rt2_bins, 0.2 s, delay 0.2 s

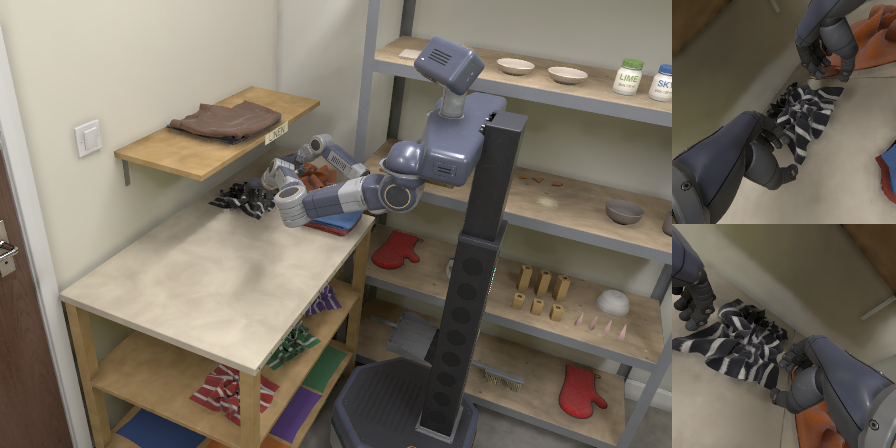R 657 -235 881, 16 -1 -99, 99 -7 16, 34, tips 15 22 124, 21 71 126, 4 72 125, -12 72 122, -27 74 109. L 649 -69 872, 13 -7 -99, -86 49 -15, 34, tips 15 -22 124, 21 -71 125, 4 -71 125, -12 -72 122, -28 -74 109. Base. Camera -242 1466 1837, 32 -80 -50, -91 -41 7

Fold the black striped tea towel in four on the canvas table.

0 131 127 113 129 135 128 164 128 128 128 128 128 128 128 128 128 128 128 128 128 128 128 131 125 114 132 136 125 165 128 128 128 128 128 128 128 128 128 128 128 128 128 128 128 128 128 128
